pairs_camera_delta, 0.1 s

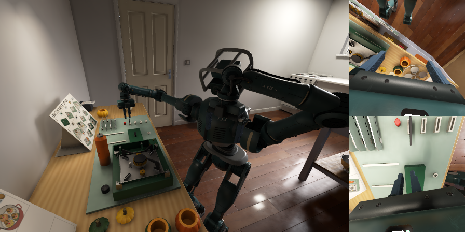R -336 2 1120, -2 91 42, 87 -19 46, 18. L 174 61 576, -3 91 42, 67 33 -67, 110. Base. Camera 618, 2 -91 -42

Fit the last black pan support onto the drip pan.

R: position x=-12 y=-16 z=+51 rotation rx=-0.1 ry=+4.1 rz=+1.9
